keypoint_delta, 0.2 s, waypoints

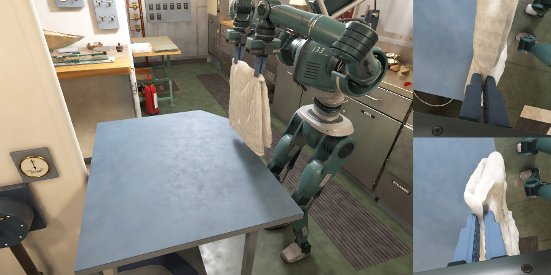R 133 282 1090, -4 100 -1, 96 4 28, 8. L 189 281 906, -6 100 -1, 96 6 28, 5. Base. Camera 1490, 0 52 85, 100 0 0

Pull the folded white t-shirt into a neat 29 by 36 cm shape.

R500500500496499499504500501 L500500500496499499504500501 B500500500
